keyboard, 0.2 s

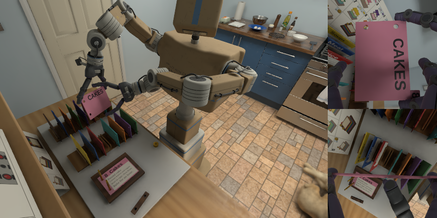R -294 475 613, -23 96 -16, 34 23 91, 126, tips 0 -83 141, 0 84 140. L -259 501 608, -94 26 -23, -32 -89 33, 126, tips 0 71 146, 0 -71 147. Base. Camera 786, 2 67 74, 100 -4 0

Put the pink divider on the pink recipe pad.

R> f1 L> a11 f2 s3
